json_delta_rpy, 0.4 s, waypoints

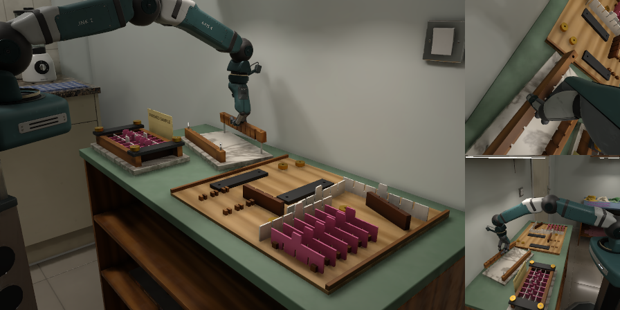R 689 -192 911, 24 54 -81, -50 -65 -57, 0, tips 49 58 112, 18 45 119, 5 40 110. Base. Camera -439 -881 1254, 80 50 -33, 52 -85 -1

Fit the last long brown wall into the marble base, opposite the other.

{"arm": {"position": {"x": -0.3, "y": 0.6, "z": -3.2}, "rotation": {"roll": -0.1, "pitch": 0.0, "yaw": 0.0}, "thumb": {"thumb_x": -8.1, "thumb_y": 5.1, "thumb_z": -0.9}, "index": {"index_x": 1.1, "index_y": -5.6, "index_z": -3.2}, "middle": {"middle_x": -0.3, "middle_y": -0.5, "middle_z": 0.3}}, "base": {"forward": -0.1, "left": 0.0, "turn_left": 0.0}}
